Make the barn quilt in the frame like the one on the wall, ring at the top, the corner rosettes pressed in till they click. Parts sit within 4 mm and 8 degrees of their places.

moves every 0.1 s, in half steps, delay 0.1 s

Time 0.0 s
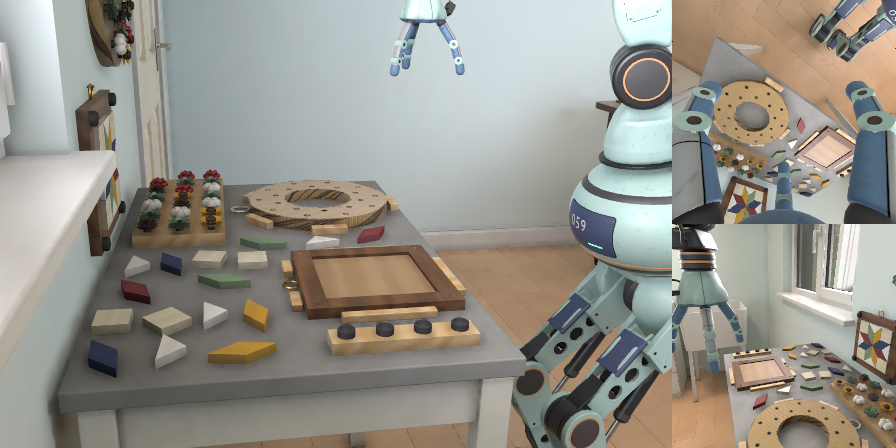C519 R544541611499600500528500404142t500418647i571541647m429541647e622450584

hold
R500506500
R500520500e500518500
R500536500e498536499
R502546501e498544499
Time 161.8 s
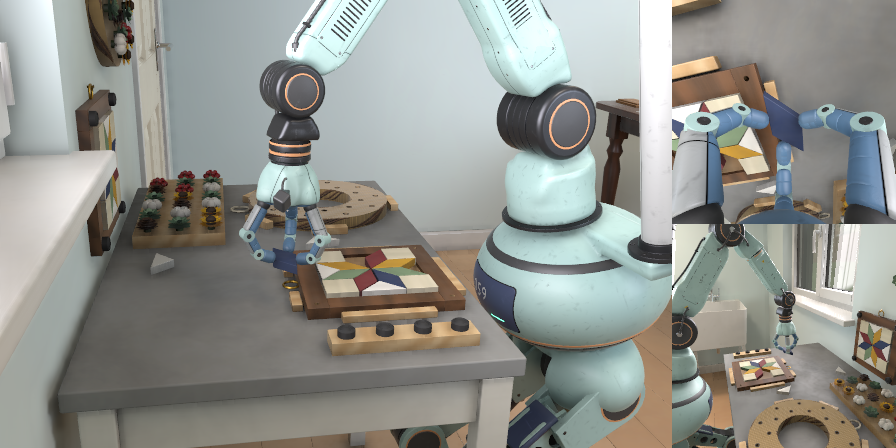C519 R485599487496600498414497551037t500473633i523513633m477513633e542473513

R570502575501496498500
R567506572501496498500
R565512568501496498500
R558520559501496498500
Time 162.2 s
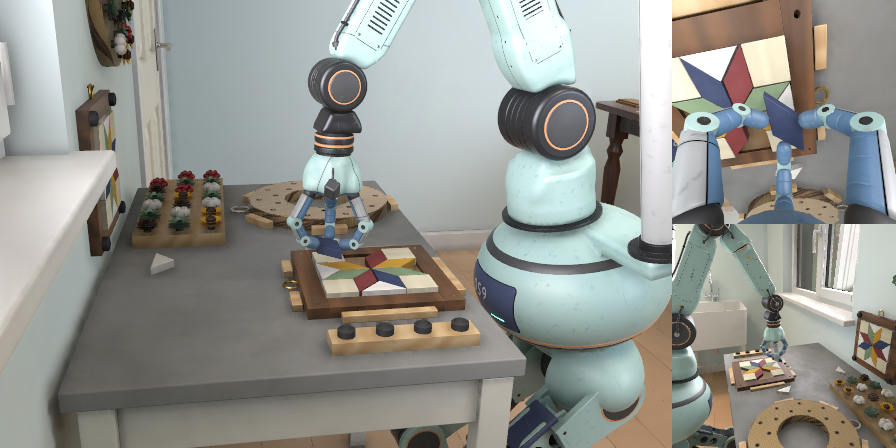C519 R503600505496600498412497548037t500473633i523513633m477513633e554466520

R540526540501494498500
R523528523
R509518511500498500500
hold
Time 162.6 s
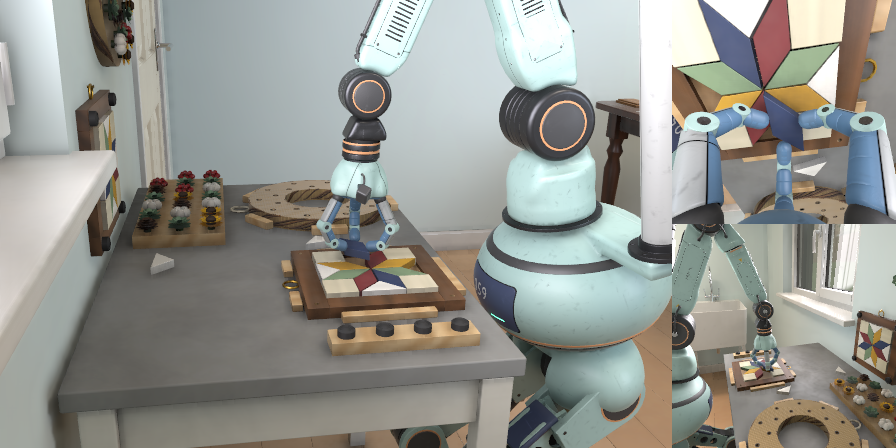C519 R511606513497600498411498545037t500473633i523513633m477513633e553466521

hold
hold
R503506500496500505500
R503512503492502512500
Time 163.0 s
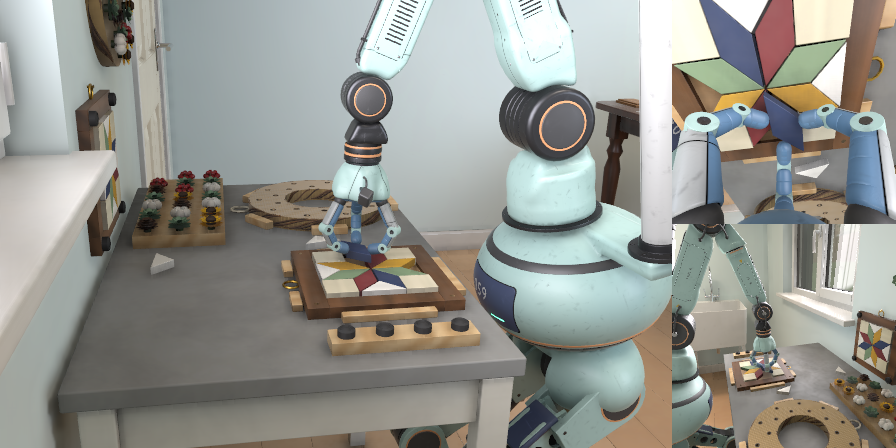C519 R510606513496600498411497545037t500473633i523513633m477513633e553466521

R502514504
R500512503
R497510500
hold
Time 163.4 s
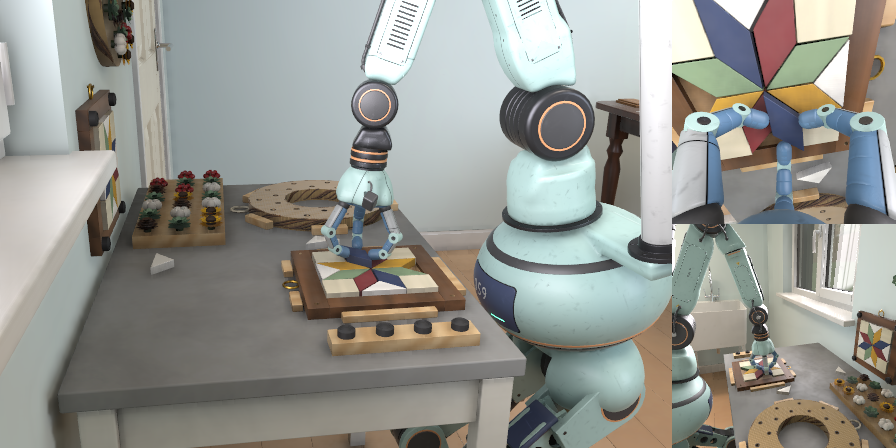C519 R511608513491599495411494546037t500473633i523513633m477513633e552467521

R498502499
R500502500
R500502500
Rt500502499i496498498m502500499
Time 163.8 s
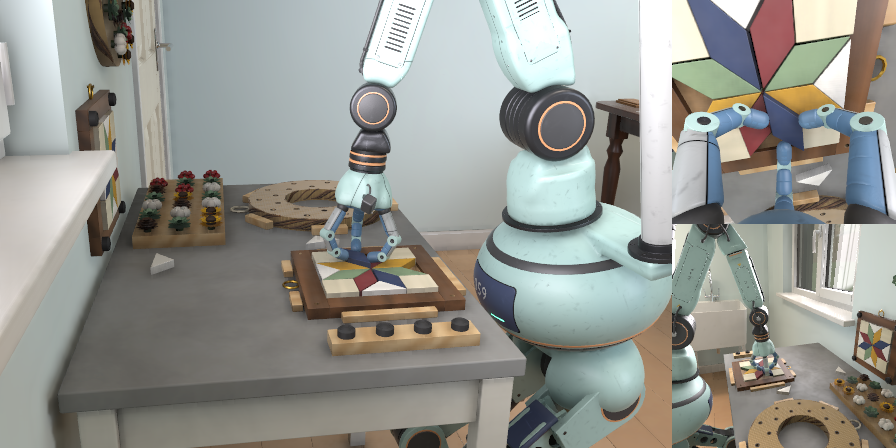C519 R510609513491599495411494546037t500473633i523513633m477513633e550467521

Rt500501500i499499500m501500500
Rt500499500i501501500m499501500
Rt500496500i503502500m497502500
hold
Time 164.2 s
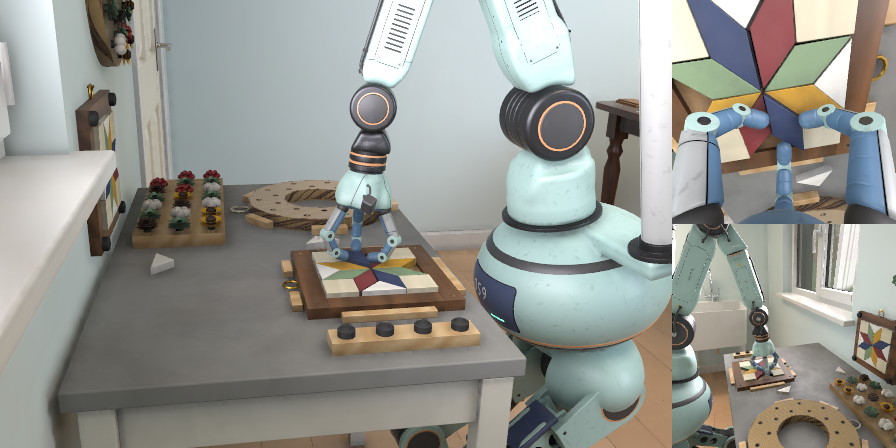C519 R510609513491599495411494546039t500472633i524514633m477514633e550467521

Rt500498500
Rm499500500
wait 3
R500492500
R497482500500502500500t500501500i499499499
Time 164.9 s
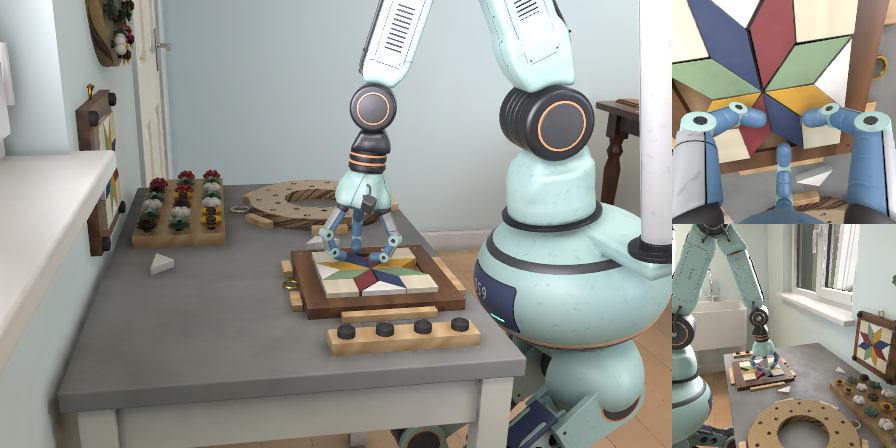C519 R510609513491599495411494546044t500470633i526515633m474515633e550467521

R480474501500506500500t500503499i496498498m503498499
R459470501500510497500t500503500i497498500m503498500
R432476502500512497500t500503499i497498499m503498499
R411484504500514497500t500499500i500500501m500500501
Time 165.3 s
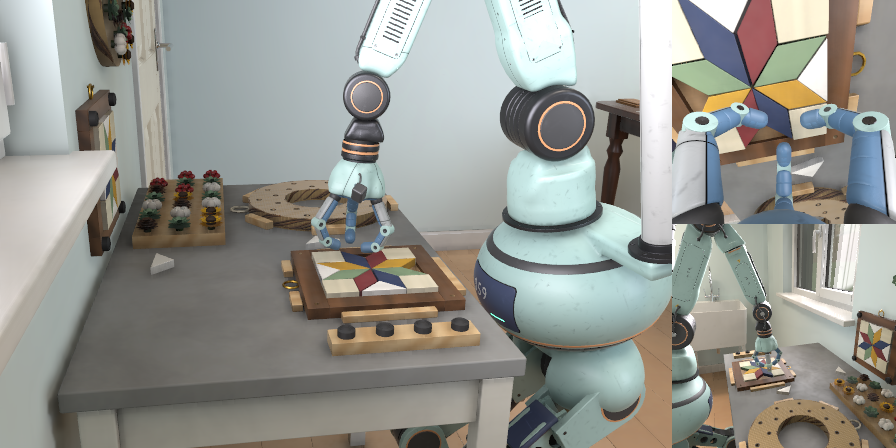C519 R504603513492600495414495551038t500473632i523513632m476513632e552467522

R401490504501514496500t500502500i497498499m503499499
R398496504503512497500t500500501i500500501m500500501
R395500504501512498500
R398500504501514498500m499500500
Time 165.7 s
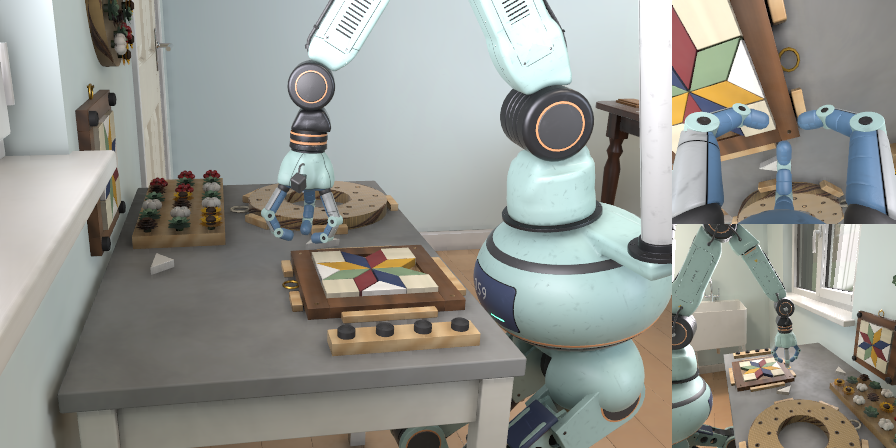C519 R482602514494600497419497559035t500474633i522513632m478513632e539473521

R398500504501514498500
R395500504501512498500i501500500
R398502504501512498500
R398502504501512498500
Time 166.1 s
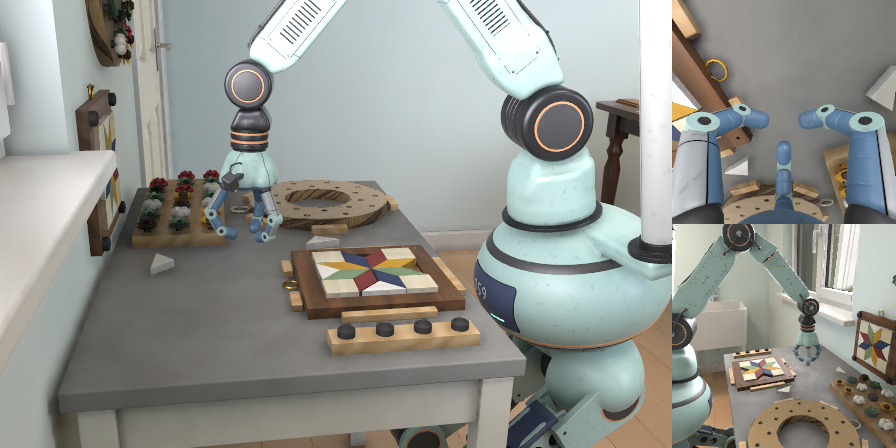C519 R460602515497600498426499567036t500474633i523513633m477513632e525483521

R398506504501514498500
R401512504500514500500
R410522503500512500500
R424530502501512498500
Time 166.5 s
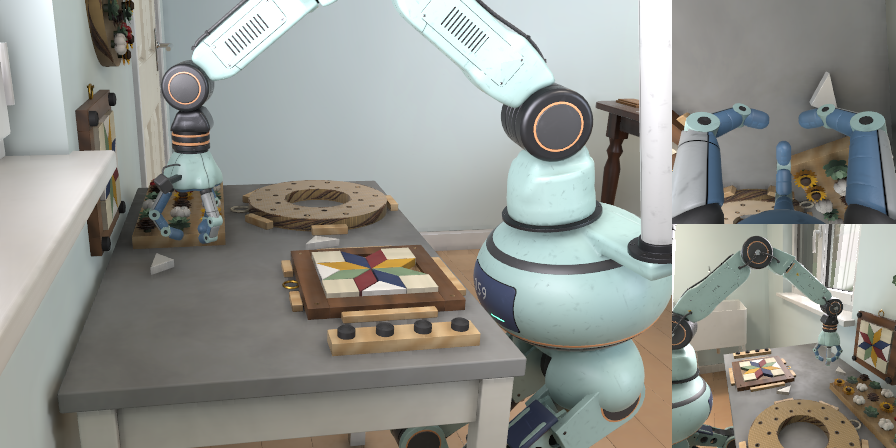C519 R438604516499600499433500574037t500474633i523513633m477513632e512498522

R448536502501514498500
R473534500501512498500
R492520501502506501500
hold
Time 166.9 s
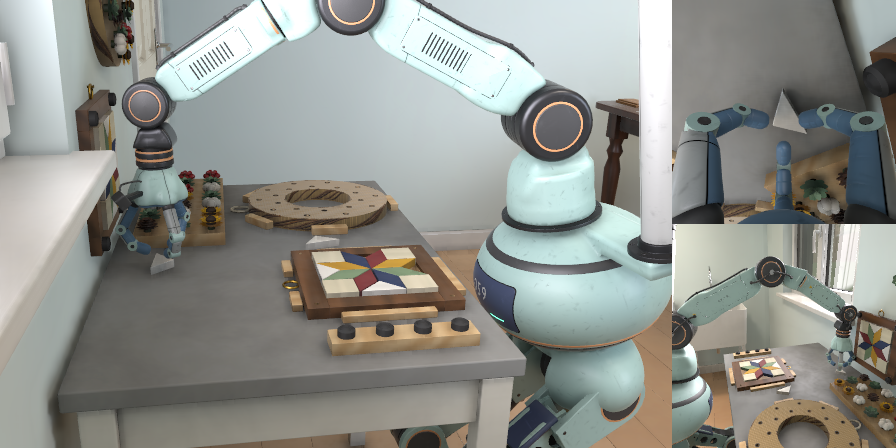C519 R428611517501600500440501580037t500474633i523513633m477513632e505509521

R500500500
hold
hold
R500504500
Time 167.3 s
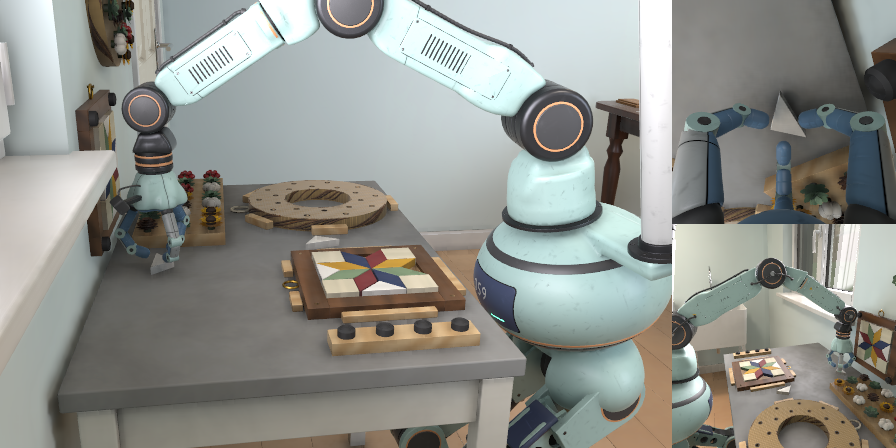C519 R428611517500600500440500580037t500474633i523513633m477513632e505508521

R502510501
R502514501
R500512500
R500508500
